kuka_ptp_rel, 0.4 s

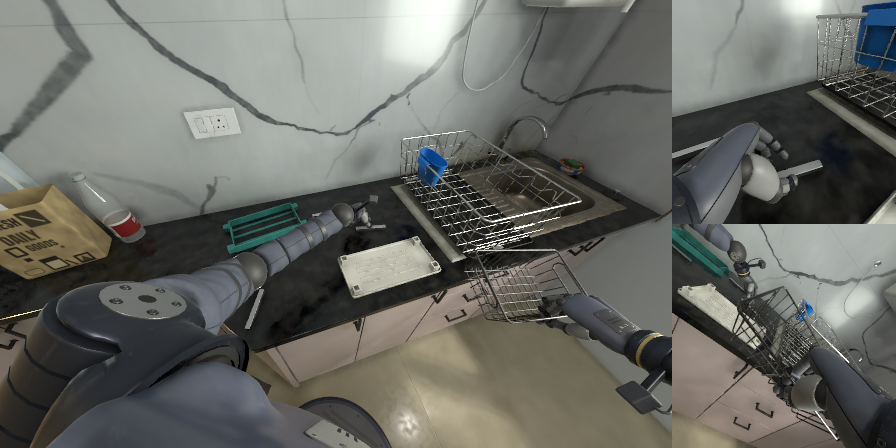R joints 24 68 -35 115 75 -37 -14, 511 -251 352, 25 14 -96, 67 69 28, 0, tips 13 49 123, 21 46 124, 4 53 125, -12 47 120, -27 49 109. L joints 35 26 -34 70 18 -44 77, 712 239 227, 35 -46 -82, -79 -61 0, 13, tips 15 -27 125, 15 -67 125, 6 -43 74, -10 -40 66, -22 -39 60. Torso joints 767. Base. Head 30 46. Camera 120 41 845, 60 35 -72, 51 -86 0

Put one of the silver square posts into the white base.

R: PTP_REL {A1 -0.64, A2 2.97, A3 1.28, A4 -1.14, A5 6.30, A6 0.93, A7 -4.85}
R: SET_thumb({thumb_x 0.3, thumb_y 1.0, thumb_z -0.5})
R: SET_middle({middle_x 0.1, middle_y -1.3, middle_z 0.0})
L: PTP_REL {A1 0.01, A2 -1.41, A3 -0.65, A4 -4.79, A5 0.80, A6 4.32, A7 -2.01}
L: GRIP(0.7)
L: SET_thumb({thumb_x 0.1, thumb_y -7.1, thumb_z 0.0})
L: SET_index({index_x 0.2, index_y 6.7, index_z 0.1})
